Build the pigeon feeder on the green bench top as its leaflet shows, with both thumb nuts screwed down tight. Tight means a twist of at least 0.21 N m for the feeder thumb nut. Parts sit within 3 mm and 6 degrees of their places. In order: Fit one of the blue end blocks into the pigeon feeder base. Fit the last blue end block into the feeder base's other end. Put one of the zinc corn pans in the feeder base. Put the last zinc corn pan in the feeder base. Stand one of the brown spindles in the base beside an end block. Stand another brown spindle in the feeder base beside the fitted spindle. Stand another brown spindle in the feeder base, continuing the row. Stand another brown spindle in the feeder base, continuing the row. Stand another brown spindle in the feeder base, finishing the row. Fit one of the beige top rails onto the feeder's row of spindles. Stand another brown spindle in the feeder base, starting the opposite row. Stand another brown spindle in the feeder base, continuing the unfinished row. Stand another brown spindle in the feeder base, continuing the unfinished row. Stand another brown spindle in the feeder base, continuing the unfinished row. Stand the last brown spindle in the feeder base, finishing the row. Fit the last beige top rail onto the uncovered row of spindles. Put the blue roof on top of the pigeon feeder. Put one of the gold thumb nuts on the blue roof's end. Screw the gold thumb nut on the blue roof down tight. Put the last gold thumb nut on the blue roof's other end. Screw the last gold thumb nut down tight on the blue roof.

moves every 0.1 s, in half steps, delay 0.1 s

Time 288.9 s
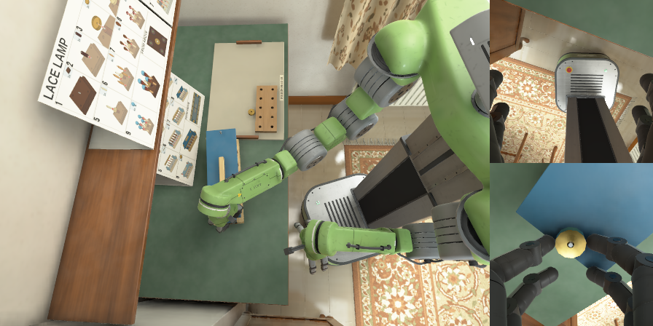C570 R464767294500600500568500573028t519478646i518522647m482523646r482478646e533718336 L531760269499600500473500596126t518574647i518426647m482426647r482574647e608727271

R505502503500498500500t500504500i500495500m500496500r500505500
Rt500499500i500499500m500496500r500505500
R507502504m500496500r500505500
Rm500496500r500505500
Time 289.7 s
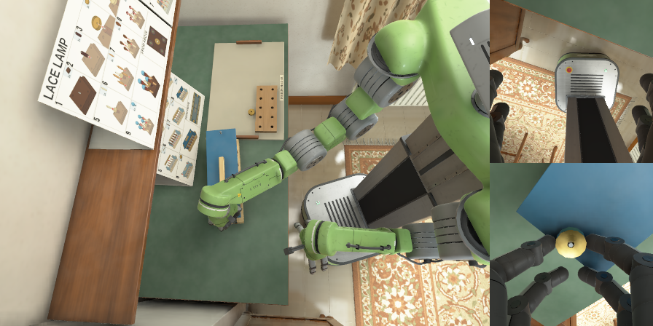C570 R464767294500600500568500574026t519478646i518520647m482514646r482490647e533718336 L531760269499600500473500596126t518574647i518426647m482426647r482574647e608727271

Rm500496500r500505500
Rm500496500r500504500
Rm500495500
Rm500495500
Rm500497500
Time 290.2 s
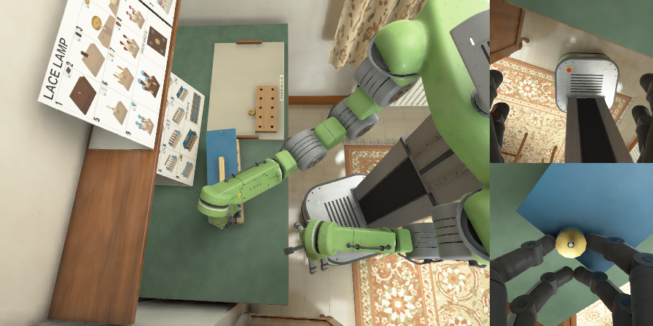C570 R464767294500600500568500574026t519478646i518520647m482509647r482494647e533718336 L531760269499600500473500596126t518574647i518426647m482426647r482574647e608727271

Rt500509497i500485495m500487493r500515492
Rt500519493i500472488m500475484r500528483
Rt500525488i500464480m500466476r500536474
Rt500523489i500465481m500467478r500534476
R505500503502502501500t500524489i500465481m500467478r500535476
R503500502502514501500t500523489
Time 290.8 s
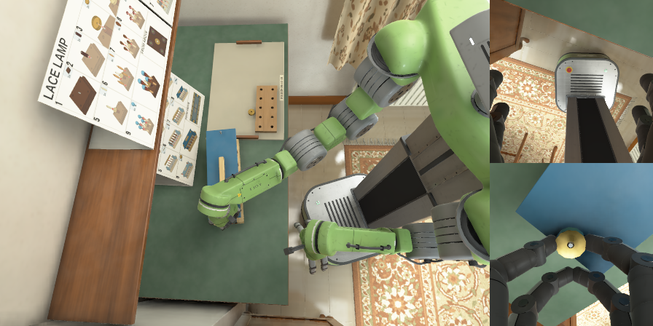C570 R464767294500600500568500573020t519482645i518518646m482506645r482497646e533718336 L531760269499600500473500596126t518574647i518426647m482426647r482574647e608727271

R502500501499530502500
R500500500499548502500
R498500499500564500500
R496500500500572500500
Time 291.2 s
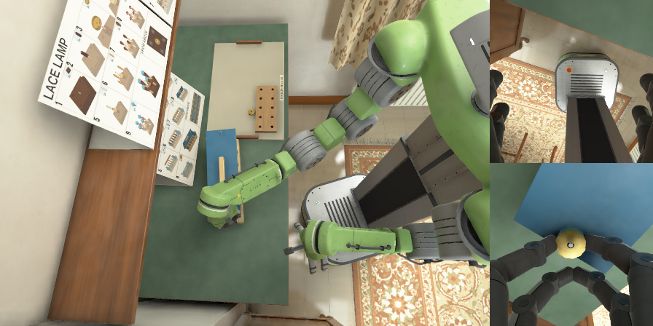C570 R464767294500600500581500559020t519482645i518518646m482506646r482497646e533719335 L531760269499600500473500596126t518574647i518426647m482426647r482574647e608727271

R496500500500574500500
R496500502500574500500
R495498504500574500500
R494498506501576503500
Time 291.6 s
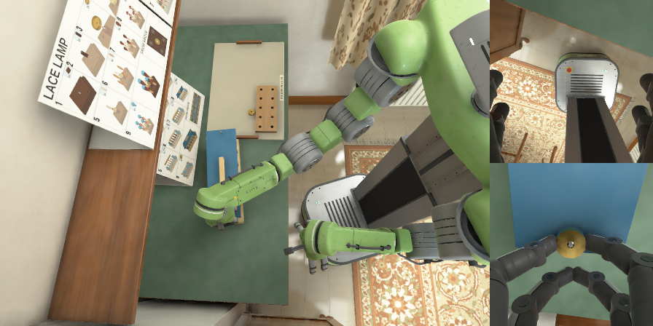C570 R461767293500600500599500511020t519482645i518518646m482506646r482497646e530720334 L531760269499600500473500596126t518574647i518426647m482426647r482574647e608727271

R496498507501572503500
R500498507500558500500
R500498507500542500500
R503498507500522500500
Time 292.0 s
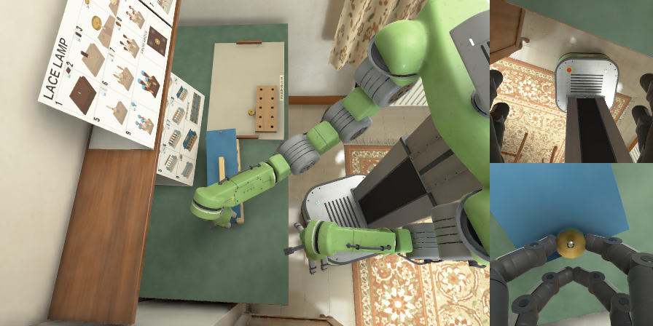C570 R459767293500600500593500463020t519482645i518518646m482506646r482497646e528721334 L531760269499600500473500596126t518574647i518426647m482426647r482574647e608727271

hold
hold
R509498505502500501500
hold
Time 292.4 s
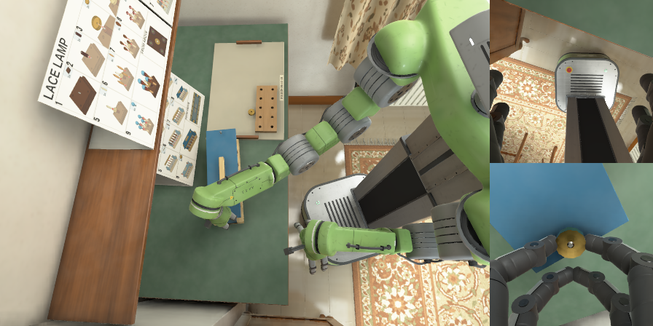C570 R459767293500600500589500454020t519482645i518518646m482506646r482497646e528721334 L531760269499600500473500596126t518574647i518426647m482426647r482574647e608727271

R506498506500518500500
R501498510500548500500
R499498513500572500500
R501498514502582501500
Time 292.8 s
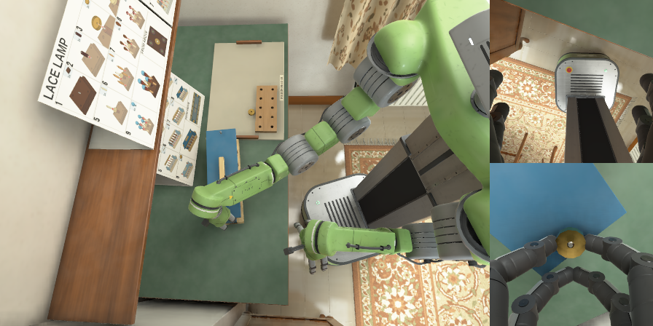C570 R458767294500600500577500436020t518482645i518518646m482506646r482497646e528722334 L531760269499600500473500596126t518574647i518426647m482426647r482574647e608727271

R501498514502574501500
R503498514500558500500
R505498510500538500500
hold
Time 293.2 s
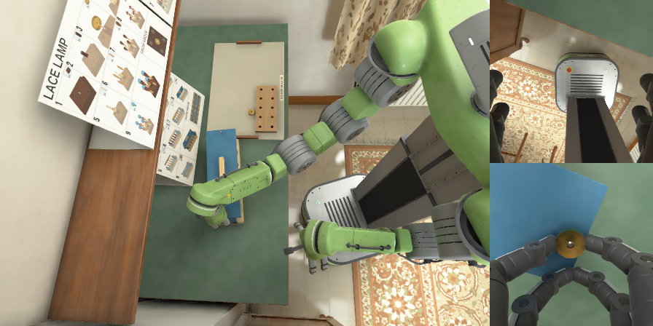C570 R457767296500600500539500408020t518482645i518518646m482506646r482497646e527723334 L531760269499600500473500596126t518574647i518426647m482426647r482574647e608727271

R509498505
hold
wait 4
R510496504
hold
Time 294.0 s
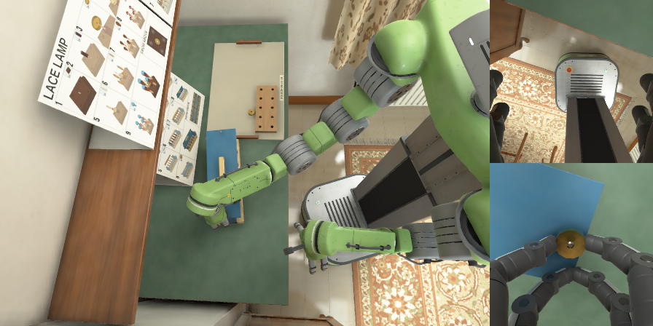C570 R457767296500600500535500406020t518482645i518518646m482506646r482497646e527723334 L531760269499600500473500596126t518574647i518426647m482426647r482574647e608727271

hold
hold
R508496510500534500500
R508496514500566500500
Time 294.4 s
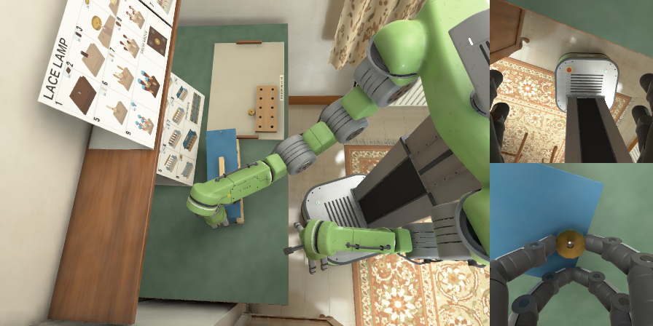C570 R457767296500600500534500406020t518481645i518518646m482506646r482497646e527723334 L531760269499600500473500596126t518574647i518426647m482426647r482574647e608727271

R508496517500582500500
R511496516500580500500
R512496515501566498500
R512496512501548498500
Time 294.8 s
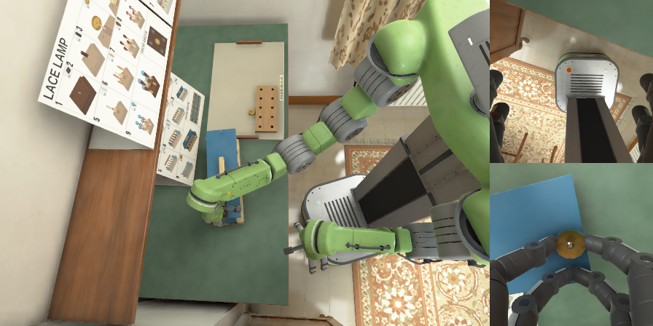C570 R456767298499600500480500402020t518481645i518518646m482506646r482497646e527725336 L531760269499600500473500596126t518574647i518426647m482426647r482574647e608727271

R511496509500528500500
hold
hold
hold
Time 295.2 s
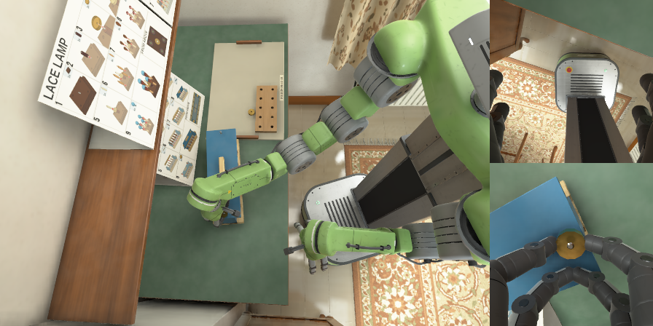C570 R457767299499600500465499407020t518481645i518518646m482506646r482497646e527726336 L531760269499600500473500596126t518574647i518426647m482426647r482574647e608727271

R510496506501520498500
R513496510501540498500
R514496511500552500500
R514496511502552501500i499465481
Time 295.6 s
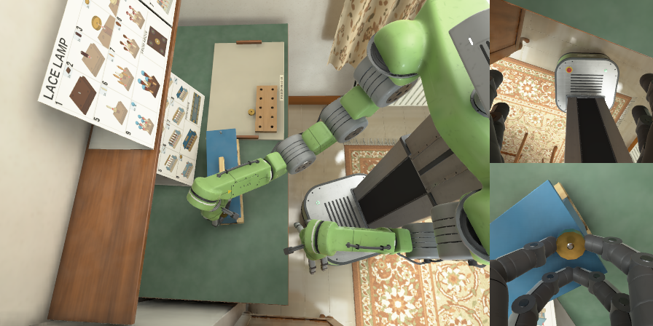C570 R457767300500600500449500414021t517481645i518518646m482506646r482497646e527726336 L531760269499600500473500596126t518574647i518426647m482426647r482574647e608727271

R513496510500544500500i499465481
R511496509500532500500i498465481
Ri498465481
R510496506i498465481
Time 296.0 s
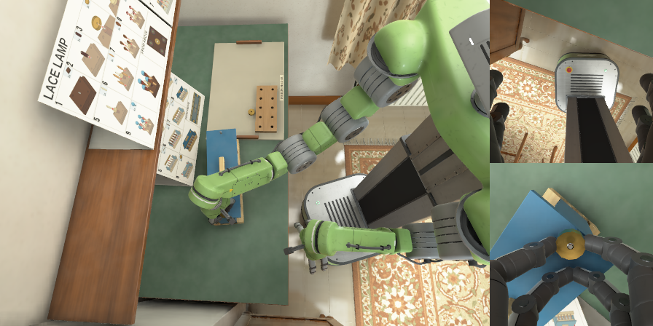C570 R458767301499600500428499430021t517481645i518518646m482506646r482497646e527728337 L531760269499600500473500596126t518574647i518426647m482426647r482574647e608727271

Ri498465481
Ri498465481
R510496506501504498500t501518492i498473487m500474484r500527483
Rt500506498i499490497m500490496r500510495
Rt500499500i500501500m500501500r500499500
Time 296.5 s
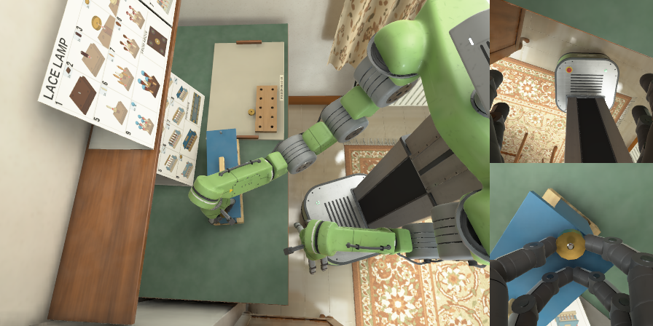C570 R458767301500600500427500431022t517481645i518518646m482507646r482497646e527728337 L531760269499600500473500596126t518574647i518426647m482426647r482574647e608727271

Rt500499500m500501500r500499500
Rt501499500i500502500m500501500r500499500
Rt500498500i500502500m500501500r500498500
Rt500494500i500505500m500506500r500493500
Rt501490500i500508500m500515500r500485500
Rt501493500i500506500m500515500r500481500
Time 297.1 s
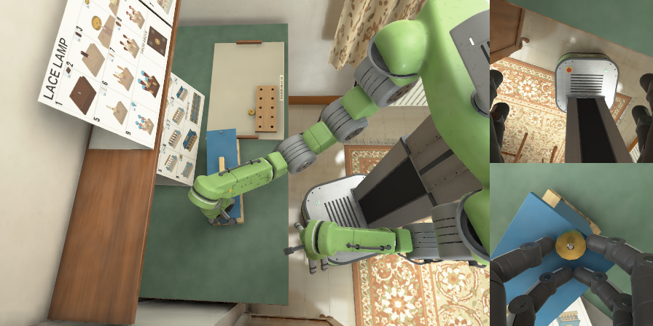C570 R458767301500600500427500432032t517475646i518523646m482512646r482491646e527728337 L531760269499600500473500596126t518574647i518426647m482426647r482574647e608727271

Rt501498500m500512500
Rt500503501i500501500r500490500
Rt500504501i500498500r500494500
hold
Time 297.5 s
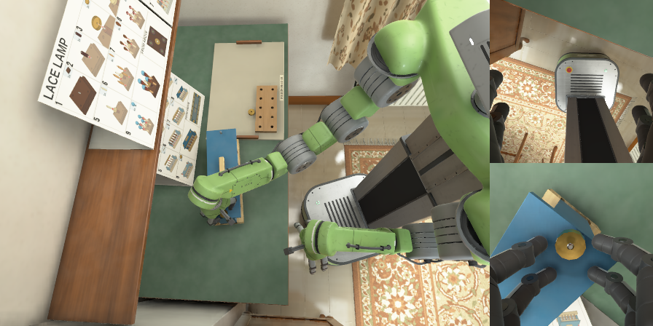C570 R458767301500600500427500432041t518471646i518528646m482525646r482475646e527728337 L531760269499600500473500596126t518574647i518426647m482426647r482574647e608727271

Rr500498500
hold
R509494505r500501500
R509478505r500502500
R510460511500498500500i500501500r500501500
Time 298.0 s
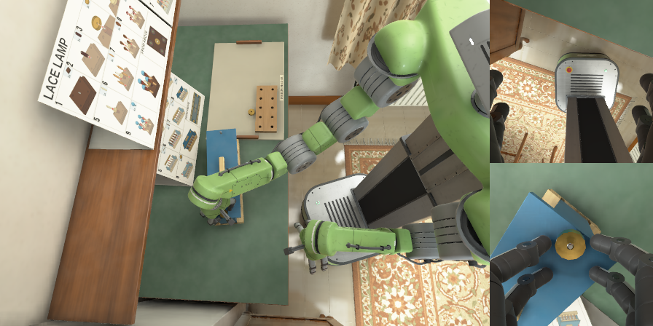C570 R458767300500600500427500432036t518473647i518526646m482526646r482472646e527728337 L531761269499600500473500596126t518574647i518426647m482426647r482574647e608727271

R510446525500496500500
R510440548500492500500
R511448582501486498500
R512462611502482497500
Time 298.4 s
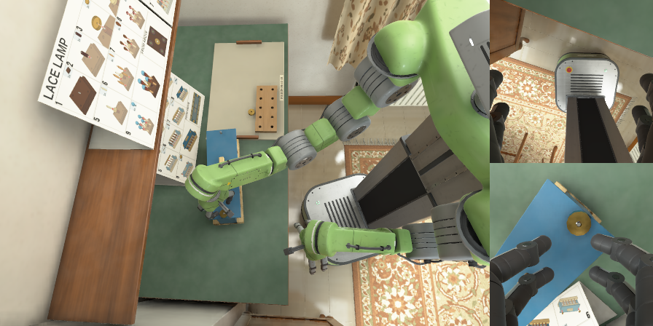C570 R457756306499600500430499429037t518474647i518527647m482526646r482473646e527723338 L531761269499600500473500596126t518574647i518426647m482426647r482574647e608727271

R517478621497482493500
R516484627496482495500
R516500630499480494500
R518506631499480494500
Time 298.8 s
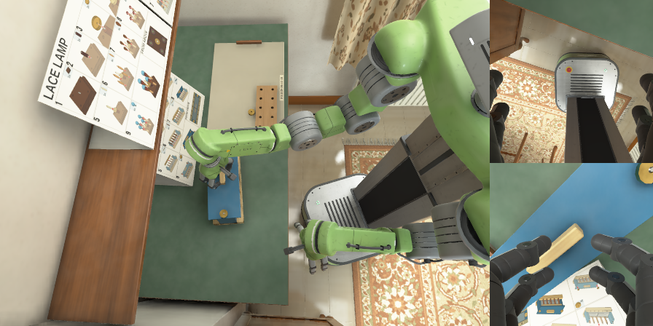C570 R459752332501600500441500419037t518474647i518527647m482526646r482473646e532717351 L531760270499600500473500596126t518574647i518426647m482426647r482574647e608727271

R520510632500480496500
R519512634499480497500
R521516633500480500500
R524520632500480500500
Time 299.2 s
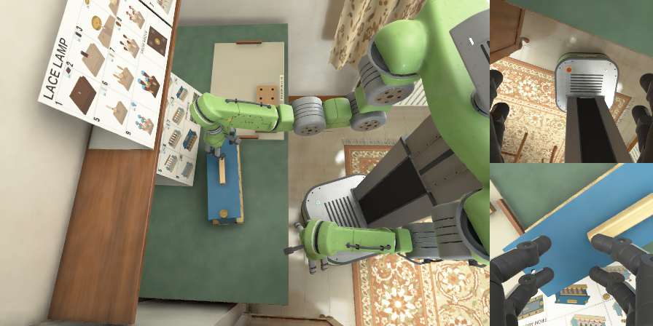C570 R462754361503600498455500411037t518474647i518527647m482526646r482473646e538717365 L531760269499600500473500596126t518574647i518426647m482426647r482574647e608727271

R528528630500480500500
R530536627500482500500
R534552617500482500500
R537566607502482501500
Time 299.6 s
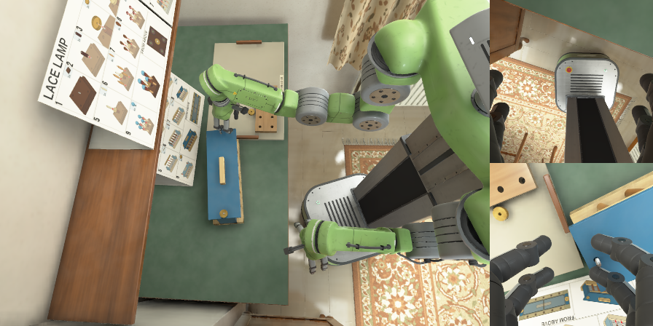C570 R466760384503600498466499406037t518474647i518527647m482526646r482473646e541719372 L531760270499600500473500596126t518574647i518426647m482426647r482574647e608727271

R542582596503484502500
R543588587502486504500
R543592576502486504500
R540588565504488505500
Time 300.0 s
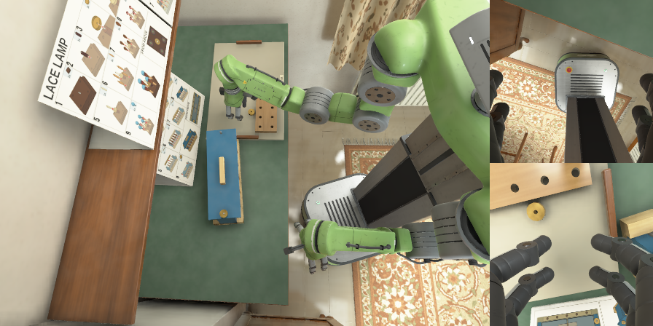C570 R473776404502600498477499403037t518474647i518527647m482526646r482473646e546729378 L531760270499600500473500596126t518574647i518426647m482426647r482574647e608727271

R533572549504492505500
R525548532502496504500
R514524516
hold
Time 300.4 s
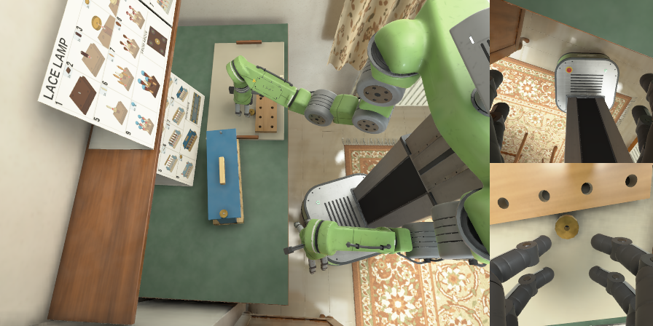C570 R478789413500600499482499402037t518474647i518527647m482526646r482473646e551737380 L531760270499600500473500596126t518574647i518426647m482426647r482574647e608727271

hold
hold
hold
R506500499
R507504500500504500500e472510504
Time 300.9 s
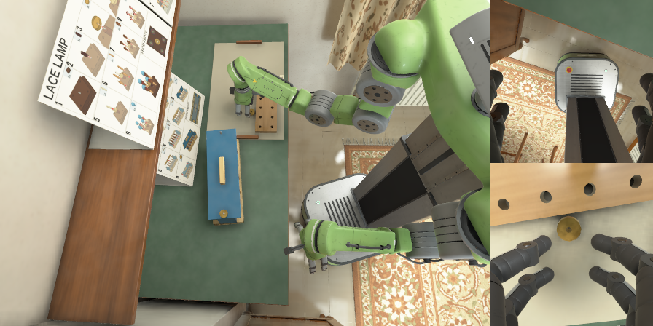C570 R478790413500600500482500402037t518474647i518527647m482526646r482473646e552737380 L531760270499600500473500596126t518574647i518426647m482426647r482574647e608727271

R510514504500510500500e474514505
R509526505501512498500e475512506
R506534501500508500500e475504503
R504536500
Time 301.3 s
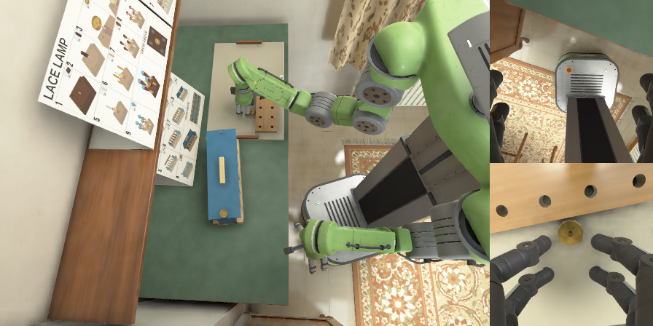C570 R479792414500600500477500403037t518474647i518527647m482526646r482473646e552740380 L531760270499600500473500596126t518574647i518426647m482426647r482574647e608727271

R506532499
R504518500
R506508499
hold
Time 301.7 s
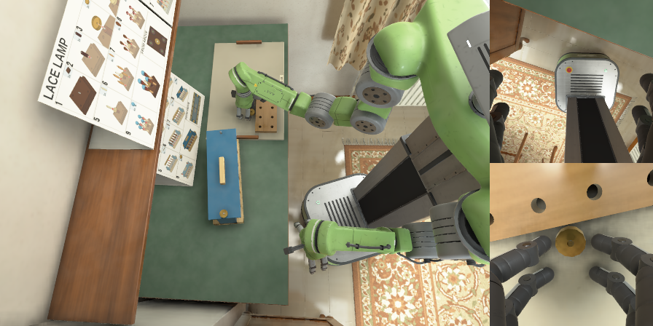C570 R479799414500600500476500403037t518474647i518527647m482526646r482473646e552742380 L531760270499600500473500596126t518574647i518426647m482426647r482574647e608727271

Rt500503500i500497500m500498500r500502500
Rt500506500i500495500m500495500r500504500
Rr500504500
Rt500506500i500495500m500495500r500504500
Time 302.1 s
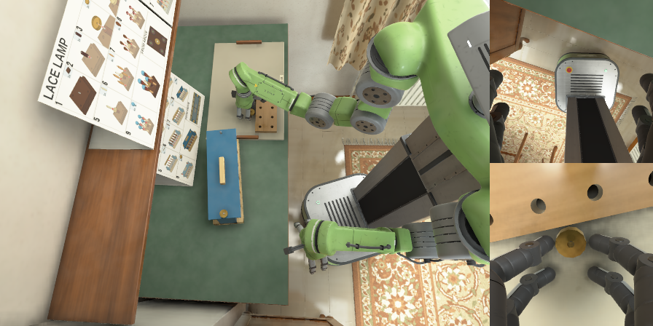C570 R479799414500600500476500403030t518477647i518524647m482523646r482476646e552742380 L531760270499600500473500596126t518574647i518426647m482426647r482574647e608727271

Rt500506500i500495500m500495500r500504500
R506502499t500503499i500495500r500504500
Rt500501499i500500499m500495500r500504500
Ri500500499m500495500r500504500
